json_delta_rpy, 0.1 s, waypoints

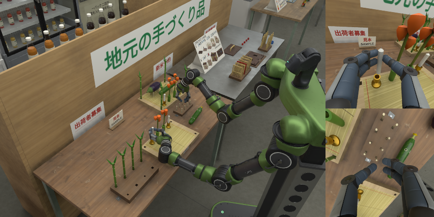R 539 -554 131, -9 -9 -99, -98 -16 11, 12, tips 0 -15 145, 12 14 146, -12 14 146. L 691 -188 150, 69 -71 -14, -71 -70 0, 7, tips 0 13 145, 12 -11 147, -12 -11 147. Base. Camera 466 1050 1372, 10 -76 -64, -99 -16 3

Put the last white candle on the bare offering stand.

{"right": {"position": {"x": -0.5, "y": 0.9, "z": 0.0}, "grip": 0.10, "thumb": {"thumb_x": 0.0, "thumb_y": 0.7, "thumb_z": -0.3}, "index": {"index_x": 0.0, "index_y": 1.2, "index_z": 0.2}, "middle": {"middle_x": 0.0, "middle_y": 1.2, "middle_z": 0.1}}, "left": {"position": {"x": 2.5, "y": -1.0, "z": -0.9}, "rotation": {"roll": -0.3, "pitch": -0.1, "yaw": 0.3}, "grip": 0.00, "thumb": {"thumb_x": 0.0, "thumb_y": -6.0, "thumb_z": -1.9}, "index": {"index_x": 0.0, "index_y": 5.8, "index_z": -1.8}, "middle": {"middle_x": 0.0, "middle_y": 7.3, "middle_z": -3.0}}, "base": {"forward": 0.0, "left": 0.1, "turn_left": 0.0}}
